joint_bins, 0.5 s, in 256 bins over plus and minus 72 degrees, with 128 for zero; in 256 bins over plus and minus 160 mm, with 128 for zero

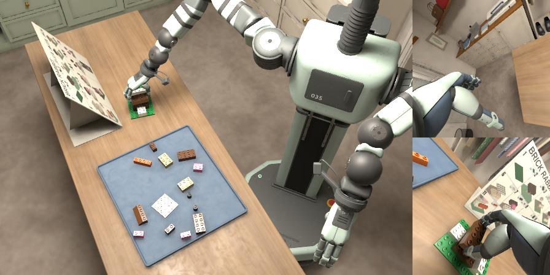R joints 67 125 63 99 9 7 -70, 154 -666 78, 0 1 -100, 69 -73 -1, 57, tips 13 6 105, 20 76 105, 5 76 105, -9 36 47. L joints 152 4 31 94 32 -22 -2, 571 91 390, 0 0 -100, -100 0 0, 81, tips 13 10 103, 18 -89 104, 3 -89 105, -11 -90 102. Torso joints 794. Base. Camera 996 -12 1280, -53 -23 -82, -41 91 0

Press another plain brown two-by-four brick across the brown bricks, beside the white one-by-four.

133 126 118 119 123 127 131 136 128 128 127 128 128 128 128 128 128 128 128 128 128 128 128 128 128 128 128 255 128 128 128 128 128 128 128 128 128 128 128 128 128 128 128 128
